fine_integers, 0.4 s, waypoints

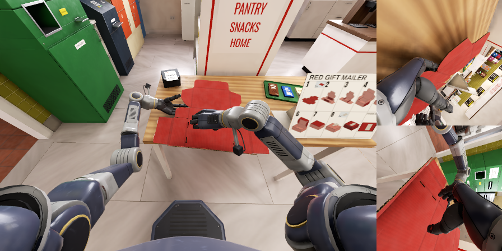R 449 -77 899, 53 -4 -85, 7 100 0, 80, tips 15 -1 124, 21 95 126, 4 94 125, -13 95 122, -27 95 107. L 622 27 889, -7 -95 31, -27 31 91, 96, tips 15 12 123, 21 -107 124, 4 -106 125, -13 -107 122, -28 -104 102. Base. Head 0 52. Camera 109 0 1343, 61 0 -79, 0 -100 0
44925,-7720,89911,860,25839,-247,8036,1481,-94,12410,2107,9456,12554,408,9427,12531,-1270,9484,12170,-2730,9455,10717,62181,2734,88874,12393,-2320,1994,9600,1497,1172,12317,2089,-10730,12352,382,-10622,12516,-1260,-10705,12153,-2810,-10438,10221,0,0,0,-15,9080

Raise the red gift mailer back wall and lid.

44939,-7702,83565,735,25826,-222,8066,1490,-115,12413,2103,9486,12551,402,9463,12531,-1263,9427,12165,-2760,9589,10656,62178,2719,88881,12388,-2322,1997,9600,1502,1182,12333,2116,-11060,12117,385,-10543,12517,-1252,-10613,12159,-2795,-10399,10296,6,-5,1,-41,9055
